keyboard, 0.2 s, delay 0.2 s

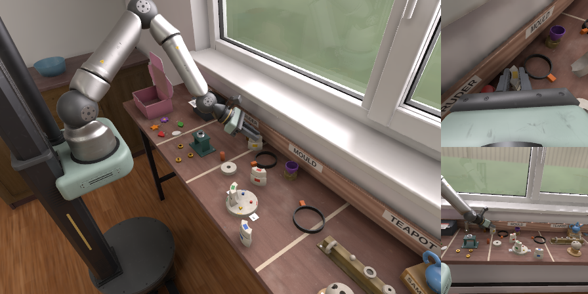R 100 625 823, 79 59 -16, -20 0 -98, 20. Base. Camera 689, -3 63 77, 100 5 0

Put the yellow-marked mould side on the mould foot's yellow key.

> a7 r25 s29 x20
